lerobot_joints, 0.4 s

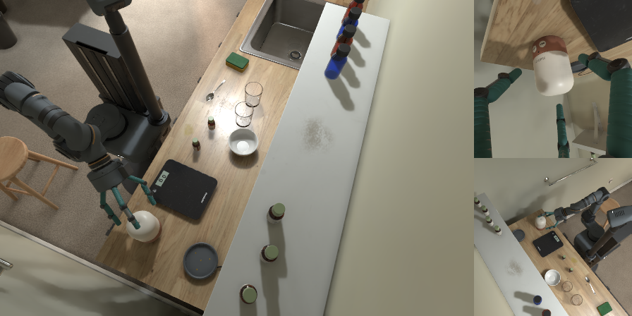R joints 2 -85 -12 122 -52 35 18, 371 386 98, 43 63 -65, -90 22 -38, 128. Torso joints 582. Camera 415 725 959, -39 -14 -91, -39 92 3
{"j1.pos": 2.3, "j2.pos": -84.9, "j3.pos": -11.5, "j4.pos": 122.2, "j5.pos": -52.4, "j6.pos": 34.8, "j7.pos": 18.4, "grip.pos": 100, "t1.pos": 581.8}

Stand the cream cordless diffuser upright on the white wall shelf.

{"j1.pos": 10.1, "j2.pos": -88.9, "j3.pos": 1.7, "j4.pos": 116.8, "j5.pos": -58.7, "j6.pos": 25.6, "j7.pos": 28.8, "grip.pos": 100, "t1.pos": 581.1}
